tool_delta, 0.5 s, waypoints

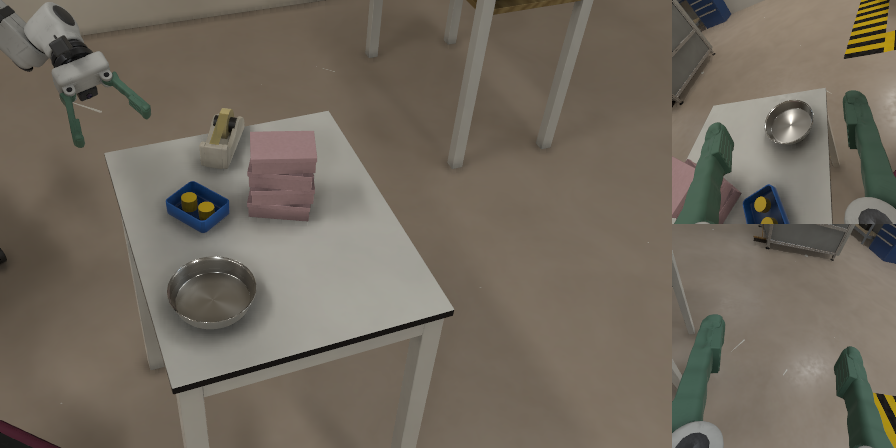R -403 808 362, 93 37 3, 4 -2 -100, 100. L -319 788 1042, 56 37 -74, -82 11 -57, 100. Camera 1071, 3 69 72, 100 -5 0

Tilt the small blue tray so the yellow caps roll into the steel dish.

R450499520 L451506520
